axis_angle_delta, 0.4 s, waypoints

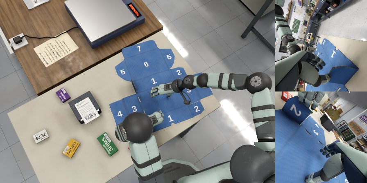R 530 -4 21, 6 15 -99, 31 94 16, 72, tips 13 -3 104, 18 82 105, 3 82 105, -10 82 102. L 406 79 84, 32 -10 -94, -7 99 -13, 25, tips 13 -20 104, 18 -58 105, 3 -58 105, -11 -58 102. Base. Camera 148 282 1210, 35 -14 -93, -32 -95 3

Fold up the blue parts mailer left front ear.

right position: -0.2 -0.1 -2.0; rotation: 1.00 -0.06 0.05 2.0; gripper: 5.8; thumb: 0.1 1.2 0.1; index: 0.0 0.1 0.0; middle: 0.0 0.0 -0.1; ring: 0.0 0.0 0.0
left position: -0.8 2.7 0.1; rotation: 0.65 -0.74 -0.17 11.3; gripper: 2.4; thumb: 0.0 0.0 0.0; index: 0.0 0.0 0.0; middle: 0.0 0.0 0.0; ring: 0.0 0.0 0.0
base: 0.0 0.0 0.0
